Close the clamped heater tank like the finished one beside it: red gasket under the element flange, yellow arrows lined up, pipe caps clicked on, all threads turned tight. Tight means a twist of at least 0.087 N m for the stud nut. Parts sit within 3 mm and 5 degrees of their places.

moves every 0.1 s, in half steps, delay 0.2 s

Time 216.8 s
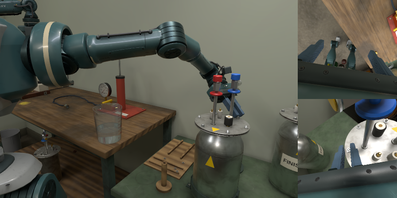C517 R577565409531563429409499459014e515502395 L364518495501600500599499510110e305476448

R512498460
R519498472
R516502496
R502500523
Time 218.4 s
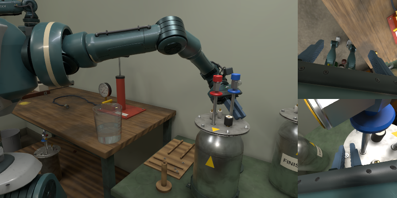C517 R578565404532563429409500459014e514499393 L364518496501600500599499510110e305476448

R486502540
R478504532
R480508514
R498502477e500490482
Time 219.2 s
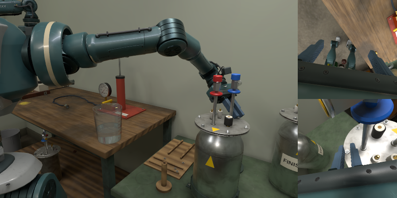C517 R578565405532564430409500458014e514500393 L364518496501600500599499510110e305476448

R486500538
R478502532
R481506512
R498500475
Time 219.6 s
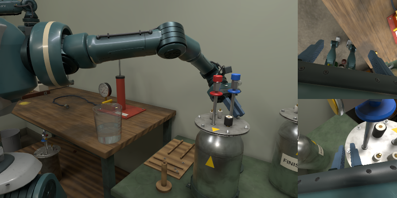C517 R577565409531563429409499459014e515502395 L364518495501600500599499510110e305476448

R514500460
R522498470
R519502488
R503500521
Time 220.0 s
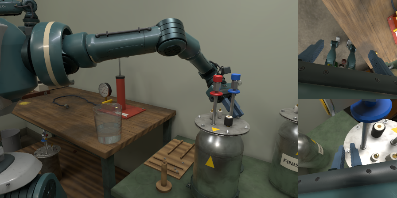C517 R578565406532563430409500458014e514500393 L364518496501600500599499510110e305476448

R486500540
R478504532
R478510513
R498504477
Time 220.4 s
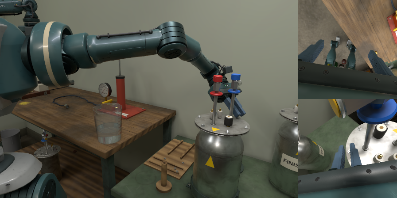C517 R578564408532563429409500459014e515502395 L364518495501600500599499510110e305476448

R512498460
R520498470
R516502494
R502500523
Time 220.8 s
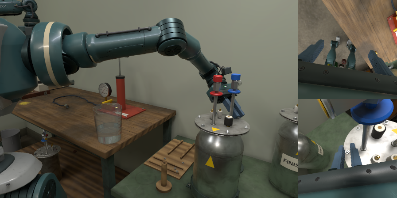C517 R578565405532563430409500458014e514500393 L364518496501600500599499510110e305476448

R486500540
R478504532
R477508517
R497500479
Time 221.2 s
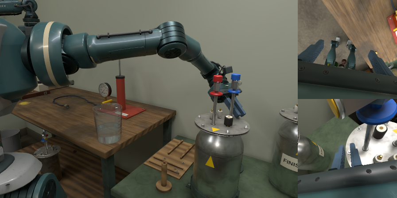C517 R578565408531563429409499459014e515502395 L364518495501600500599499510110e305476448

R512500460
R522498470
R526500480
R509504513
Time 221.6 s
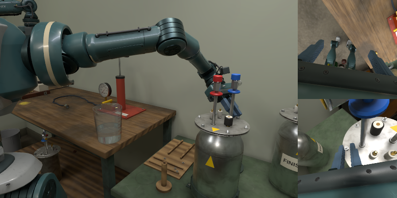C517 R577565408533564431409500458014e514500394 L363518496501600500599499511110e305476448

R486500540
R475502533
R477508517
R497504481
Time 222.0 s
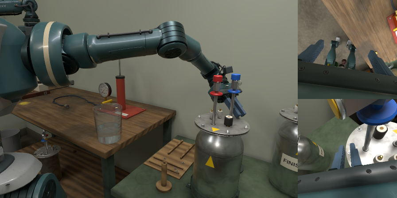C517 R578564407532562428409500459014e515502395 L364518495501600500599499510110e306476448

R512500460
R522498470
R526500478
R507504504500502502503
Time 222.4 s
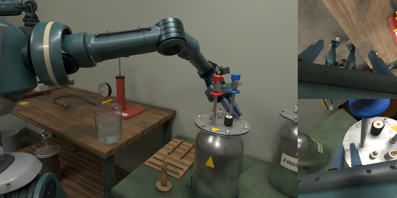C517 R577564407533564430409500458015e514500394 L363518496501600500599499511110e305476448

R487500517498500500503
R486498515
R495500505500500500500
hold
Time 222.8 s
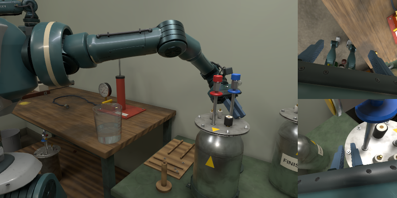C517 R578565407532563429409499459017e515501394 L364518496501600500599499510110e305476448

hold
hold
hold
hold
hold
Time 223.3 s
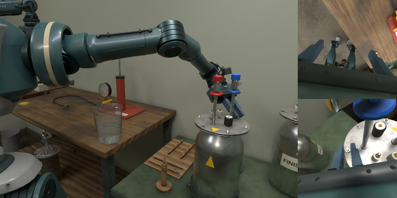C517 R578565407531563429409499459017e515501395 L364518496501600500599499510110e305476448

hold
R500498498
hold
hold
hold
R502500500
R502500500500500498483
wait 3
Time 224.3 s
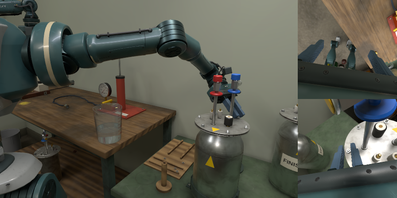C517 R578565407532563429409500459017e515501395 L364518496501600500599499510110e305476448

hold
hold
R502500500500502500500
R502500499500512500500
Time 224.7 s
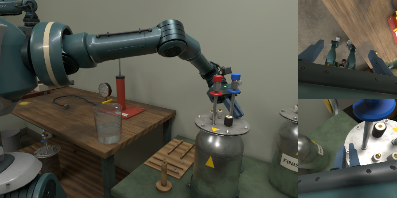C517 R578565407532563429409500459009e515501394 L364518496501600500599499510110e305476448

R502500499500524498500
R502500500499528498500
R502500500499530498500
R502500500500530498500
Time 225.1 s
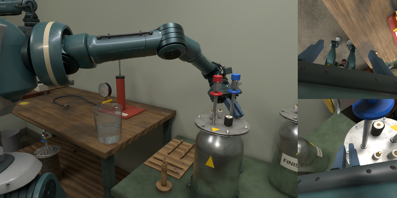C517 R578565407525563427405500467009e515504397 L364518496501600500599499510110e305476448

R502500500500530498500
R501498502501528496500
R501498502501524496500
R501498502500514498500
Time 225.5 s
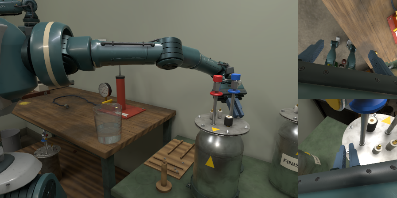C517 R577565406508563423401499489009e514513406 L364518496501600500599499510110e305476448

hold
hold
hold
R501498502500500498510
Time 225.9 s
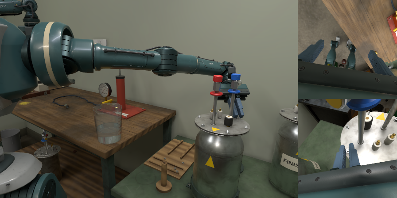C517 R577565406499563422400499500009e513519413 L364518496501600500599499510110e305476448

R501496504500500498508
hold
hold
hold
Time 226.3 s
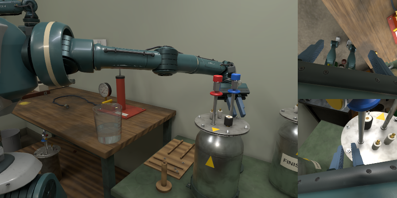C517 R577565407500563422400500500019e513519413 L364518496501600500599499510110e305476448

hold
hold
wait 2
R504502499500488500500
R505502497500474500500
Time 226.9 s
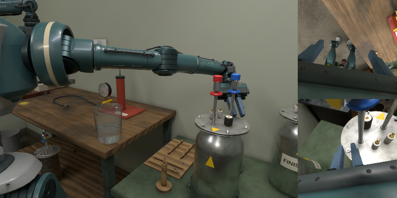C517 R577565407500563423400500500017e513519413 L364518496501600500599499510110e305476448

R501502494500468502500
R499502498500468502500
R500502500500468502500
R502502500500466500500
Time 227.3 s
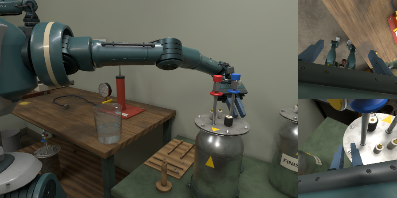C517 R578565406512563423401500484017e515510404 L364518496501600500599499510110e305476448

R502502499502466500500
R502502499501466502500
R502502500500468502500e494470468
R500502500500468502500
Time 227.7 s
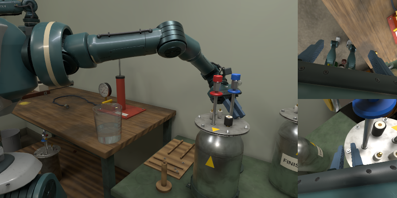C517 R578565406531563429408501460017e514500396 L364518496501600500599499510110e305476448

R500504500501468502500
R502504500501472502500
R501504502500482500500
hold
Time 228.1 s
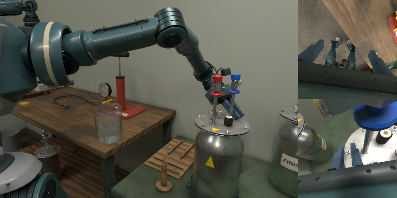C517 R578565406548563438421500439017e513493389 L364518496501600500599499510110e305476448

R500504500
R500504500500500502482
hold
hold
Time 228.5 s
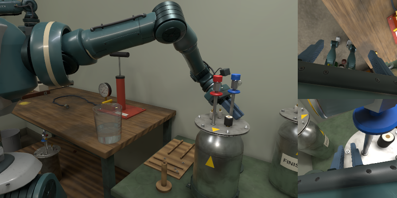C517 R578565406553562442426500433017e512491387 L364518496501600500599499510110e305476448

hold
R498504500501504502500
R499504498500516500500
R499504498500528500500
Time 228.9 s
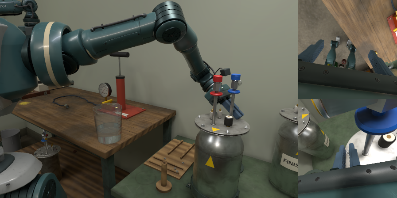C517 R579565407553562443427500432010e512491387 L364518496501600500599499510110e305476448

R499504498500536500500
R499504498500538500500
R499504498500534500500
R498504500500532500500
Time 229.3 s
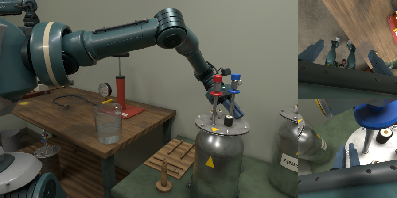C517 R578565406542563435416500446010e514495391 L364518496501600500599499510110e305476448

R498504500500522500500
hold
hold
R500504502500500500510
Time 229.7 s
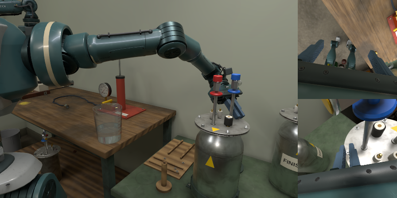C517 R578565406527563427406500465010e515502397 L364518496501600500599499510110e305476448

R500502502500500500507
hold
R500502502
hold
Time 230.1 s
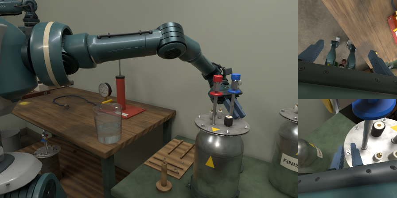C517 R578565406527562427406500465019e515502397 L364518496501600500599499510110e305476448

R500502500
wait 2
R502502500502486500500
R503502503502470500500
R502502500500464502500
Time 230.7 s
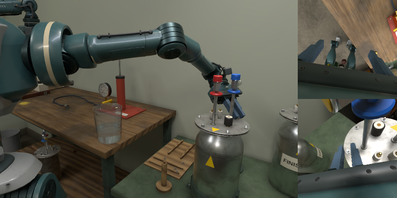C517 R578565406527562427406500465017e515502397 L364518496501600500599499510110e305476448

R501500502500464502500
R501500502500466502500
R501500502500470502500
R502502500500482500500
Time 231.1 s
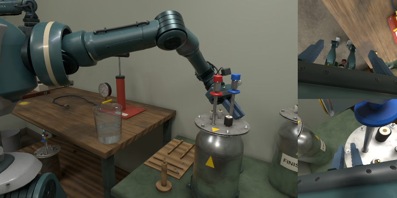C517 R578565407544563436418500443017e513494391 L364518496501600500599499510110e305476448

hold
hold
R500502500502500500483
hold
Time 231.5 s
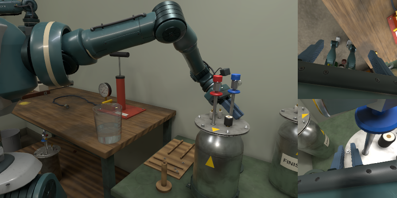C517 R579565407553562443427500432017e512490388 L364518496501600500599499510110e305476448

hold
hold
R500502500500504502500
R500502500500514500500
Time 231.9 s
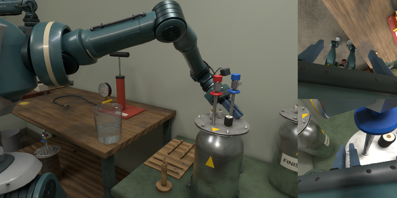C517 R579565407553563443427501432010e512490387 L364518496501600500599499510110e305476448

R500502500500524500500
R500502500500530500500
R500502500500530500500
R500502500500530498500
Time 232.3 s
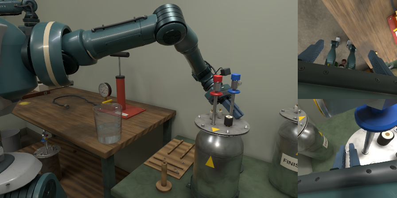C517 R578565407548563439421500439010e513493390 L364518496501600500599499510110e305476448

R500502502500530498500
R500502502500528498500
R500502502500524498500
R500502502500516500500
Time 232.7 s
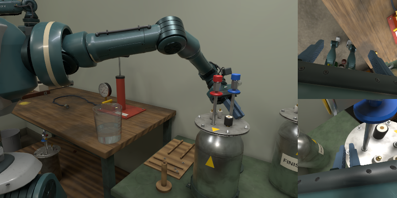C517 R578565406532563429409500458010e514500395 L364518496501600500599499510110e305476448

R501502504502506500500
hold
hold
R501500504502500500510
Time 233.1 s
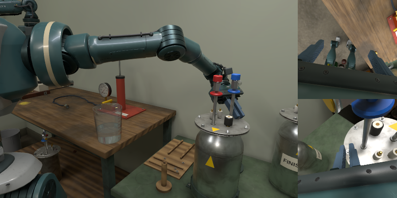C517 R578565406524562426405500470010e515504398 L364518496501600500599499510110e305476448

R500496506502498500507
R499482506
R498466508502494499500
R496464534504484501500
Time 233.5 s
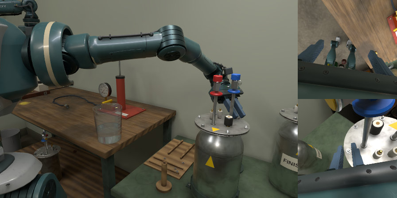C517 R578565407524563426405499469017e515504398 L364518496501600500599499510110e305476448

R488472563505476503500
R480490588509470504500
R473506600511468505508
R463530598513472507500
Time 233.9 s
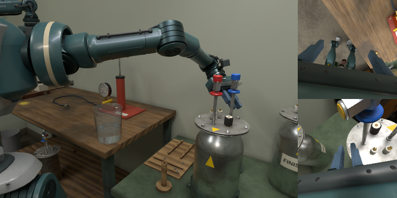C517 R576558414531565431409500459017e514500396 L364518496501600500599499510110e305476448

R454552583514478510509
R447574555514486512500
R443588529514492512505
R445596515512492509500
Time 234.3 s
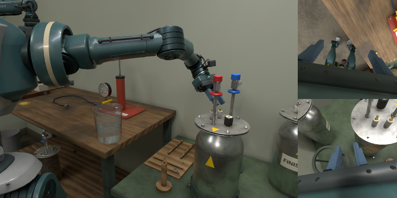C517 R569564434541573445419500441031e515504400 L364518496501600500599499510110e305476448

R448598510510490509504
R451600513507484506500
R454600517505478505500
R460600521503472505500
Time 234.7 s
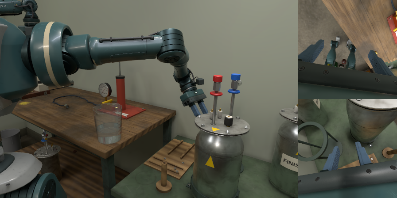C517 R557584439539580455424500435040e515506401 L364518496501600500599499510110e305476448

R465600524501468502500
R467602527501464502500
R471602526501464502500
R478600523501466502500
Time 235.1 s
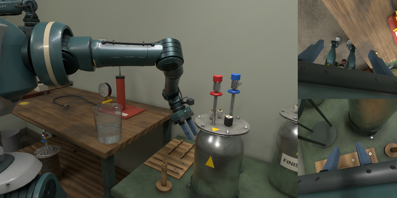C517 R548606444545582464438500422040e514514406 L364518496501600500599499510110e305476448

R483596518501470502500
R491574510501478502500e487540519
R497550505501486502500
R499524504
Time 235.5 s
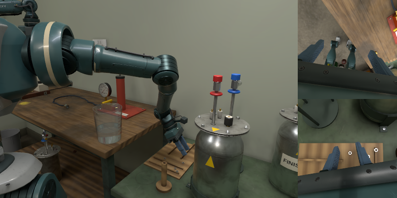C517 R543628449551583477459500409040e512527411 L364518496501600500599499510110e305476448

hold
hold
hold
hold
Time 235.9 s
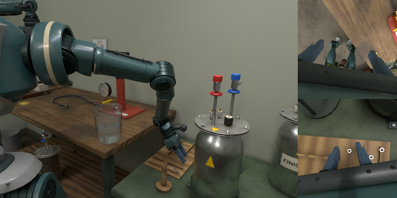C517 R542635449551584481465500406040e510531413 L364518496501600500599499510110e305475448

R500506498502500500491
R499510498501500502482
R496514499
R498516500500500500486
R498520500
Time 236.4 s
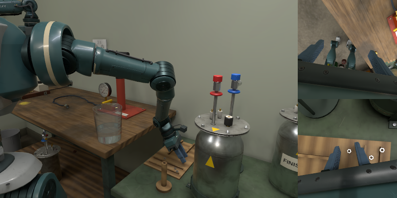C517 R542636449551584481465500406031e510531413 L364518496501600500599499510110e305475448

R498520500
R498512500
hold
R500502500500500500483
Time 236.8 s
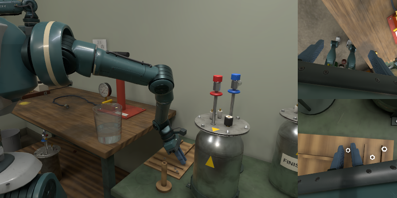C517 R542640449551584481465500406017e509534414 L364518496501600500599499510110e305475448

hold
hold
hold
hold
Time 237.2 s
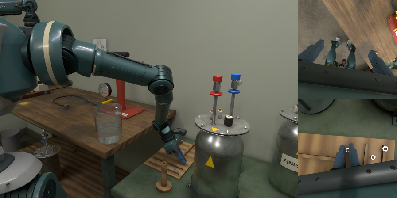C517 R542640449551584481465501406009e509535414 L364518496501600500599499510110e305475448

hold
R500484498500498502500
R500464498500494502500
R500448502500486500500
R499442504500474500500
R501442502500466500500
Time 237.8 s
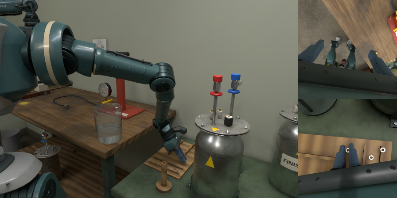C517 R542636449551584482467500406009e511531413 L364518496501600500599499510110e305475448

R501444502500464500500
R500446502500462502500
R500448502500462502500
R502450500500462500500
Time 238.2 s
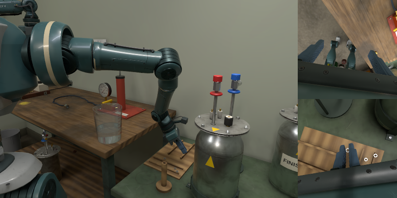C517 R542624450554584495490500401009e514519407 L364518496501600500599499510110e305475448

R502450500500462500500
R502450500500462502500
R502450500500462502500
R502452500500462500500e492446465
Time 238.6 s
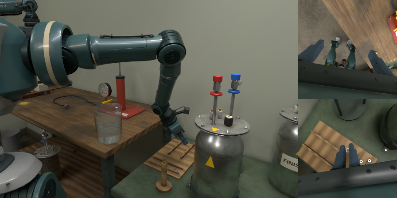C517 R542612450553584511519500402009e515505400 L364518496501600500599499510110e305475448

R502452500500462500500
R504450501500464500500
R504450499500464502500
R502452499500462502500
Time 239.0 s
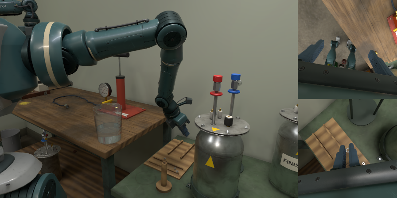C517 R542601450548584526547500412009e513493394 L364518496501600500599499510110e305476448

R505450497500462500500
R505450495500462500500
R505448495500462502500
R507448496500462502500
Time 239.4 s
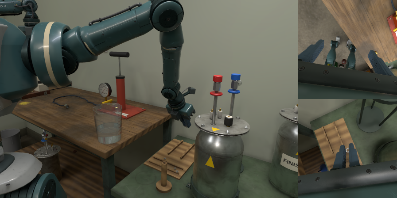C517 R543590450539584538570500428009e509482389 L364518496501600500599499510110e305476448

R507446496500462500500
R508446494500462500500
R510442492500462502500
R511440488500462502500
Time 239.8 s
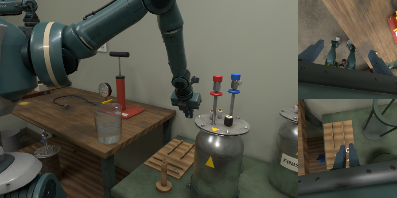C517 R544578449526584547588500452009e504471388 L364518496501600500599499510110e305476448

R514438487500462502500e481474493
R518432484500462502500e483478494
R524426479500464500500e485482492
R532418471500466500500e488488489
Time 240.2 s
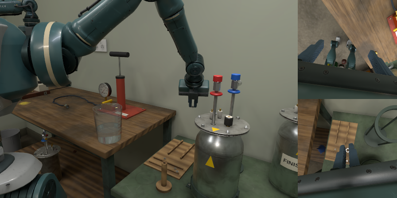C517 R546565447511584553598500479009e499465386 L364518496501600500599499510110e305476448

R540412465500472502500e492494490
R546414456500482502500e496498491
R551418451e500502492
R557424446502502500500e504506491
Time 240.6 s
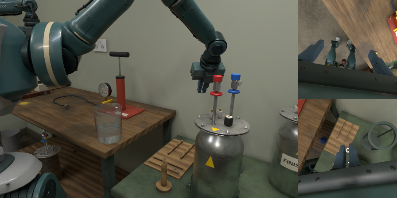C517 R553547441498584554600500504009e496462384 L364518496501600500599499510110e305476448

R563432439500512500500
R568442434500522500500
R569452431500530500500
R565464428500536500500
